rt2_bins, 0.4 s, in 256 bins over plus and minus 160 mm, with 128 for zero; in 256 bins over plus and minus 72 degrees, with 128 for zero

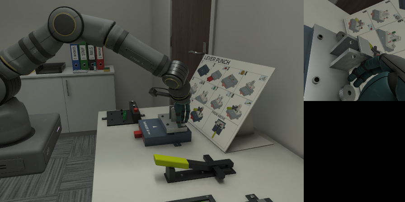R 608 19 70, -1 0 -100, 62 78 0, 36, tips 13 15 105, 20 64 105, 5 64 105. Base. Camera 365 -678 385, 18 93 -31, 98 -20 -1

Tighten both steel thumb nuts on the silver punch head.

0 128 128 128 128 128 128 171 129 133 128 128 123 128 128 123 128 128 128 128
